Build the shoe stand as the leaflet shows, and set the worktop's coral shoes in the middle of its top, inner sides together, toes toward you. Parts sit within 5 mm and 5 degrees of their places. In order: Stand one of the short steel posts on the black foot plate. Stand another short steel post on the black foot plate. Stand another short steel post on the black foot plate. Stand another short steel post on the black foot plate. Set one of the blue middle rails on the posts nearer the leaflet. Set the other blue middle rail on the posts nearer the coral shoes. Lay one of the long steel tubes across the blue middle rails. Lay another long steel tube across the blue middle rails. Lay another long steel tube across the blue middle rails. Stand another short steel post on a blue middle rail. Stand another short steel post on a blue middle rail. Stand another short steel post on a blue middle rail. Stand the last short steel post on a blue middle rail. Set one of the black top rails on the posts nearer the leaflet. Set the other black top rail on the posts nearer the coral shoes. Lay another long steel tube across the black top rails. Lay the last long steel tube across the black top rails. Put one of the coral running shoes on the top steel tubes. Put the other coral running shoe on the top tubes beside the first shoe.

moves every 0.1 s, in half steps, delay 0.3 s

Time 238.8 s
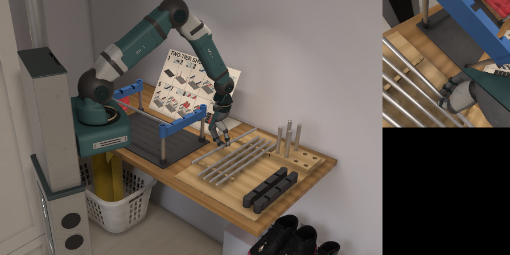C528 R536709616545580460440560553007t515535624i523558625m507557625e485580599

R486406509500514500500
R473418517500524502500
R465446522500530502500
R463474522500534500500
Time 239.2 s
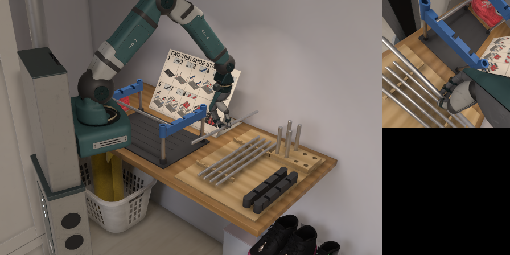C528 R536688616545580460441560554007t515535624i523558625m507557625e475568594

R461490524500536500500
R461496524500536502500
R459498524500534502500
R459500522500534500500
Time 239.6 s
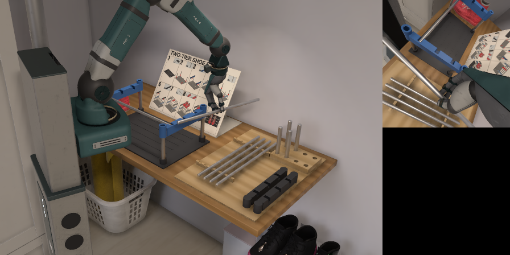C528 R528676620536580451454560565007t515535624i523558625m507557625e466562592

R461498522500536500500
R461498522500536500500
R459498522500536500500
R459498524500536500500
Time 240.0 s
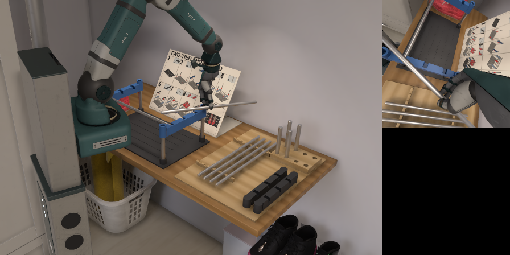C528 R518675625521580444472560575007t515535624i523558625m507557625e463560594

R457498524500534500500i500496499m499493497
R453498526500534500500
R444498529500536500500
R436500533500536500500
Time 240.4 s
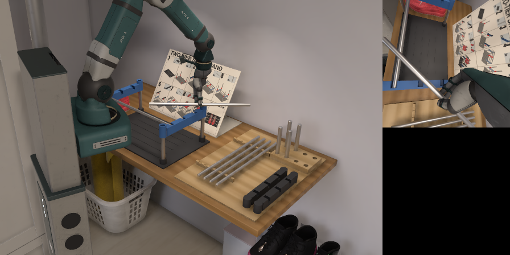C528 R509675630505580440494560580007t515535624i523558625m507557625e459559595

R430502536500534500500
R424502538500534500500
R420502540500536500500
R418504542500536500500
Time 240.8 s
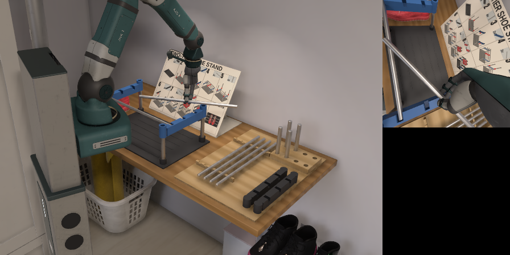C528 R496675636489580441515560579007t515535624i524558625m506557625e454558596

R418502542500536500500
R420504540500536500500
R426512536500532500500
R438522531500526500500
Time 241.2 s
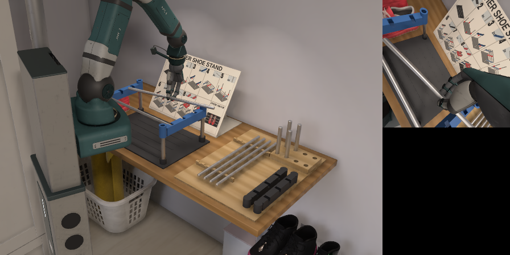C528 R478675646474580446535560572007t515535624i524558625m506557625e448556598

R463530518500516500500
R486532507
R498520502500502500500
hold
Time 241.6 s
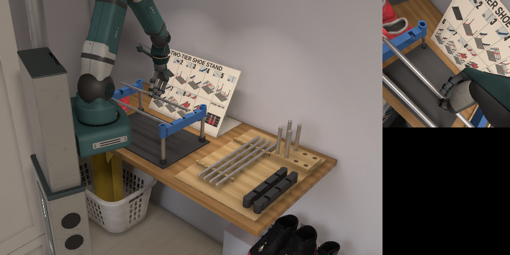C528 R461678654462580454551560561007t515535624i524558625m506557625e443556601

hold
hold
hold
R502502500500494500500
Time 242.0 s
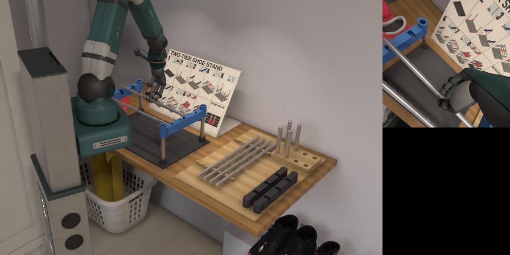C528 R460682655460580455553560560007t515535624i524558625m506557625e443558605

R504502500500490500500
R502506500500492500500
R500508500
R500510500
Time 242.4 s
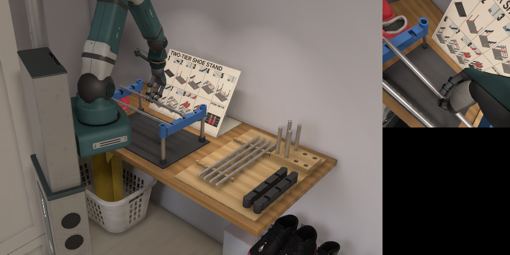C528 R460683655462580454551560561007t515535624i524558625m506557625e443558605

R500510500
R500512500
R500514500
R500514500
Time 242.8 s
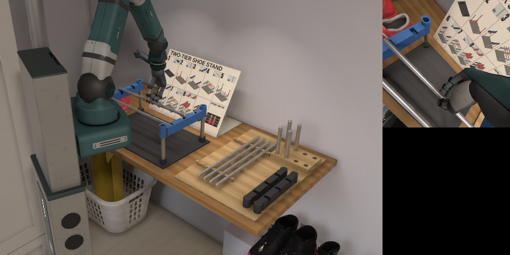C528 R460685655463580453549560563007t515535624i524558625m506557625e444559606

R500514498
R500512498
R500510500
R500506500
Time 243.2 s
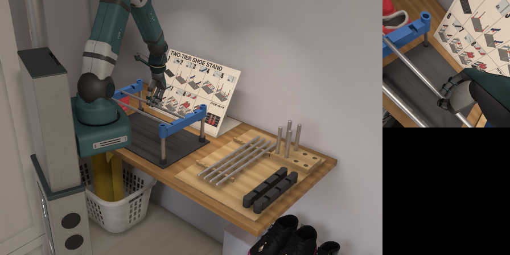C528 R460688655463580453549560562007t515535624i524558625m506557625e445560608

hold
hold
Rt500505498i499498499m500497498
Rt500499500i500499500m500499500
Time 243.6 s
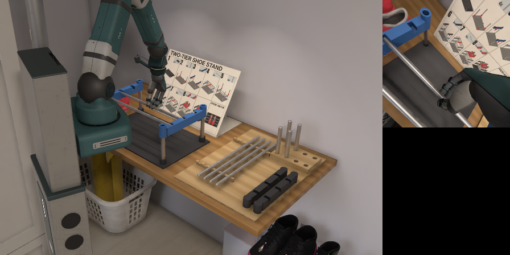C528 R460690655463580453549560562007t515535624i524558625m506557625e445561609

Rt500498500i500502500m500502500
Rt500496500i500504500m500504500
Ri500505500m500505500
Ri500503500m500505500
Ri500502500
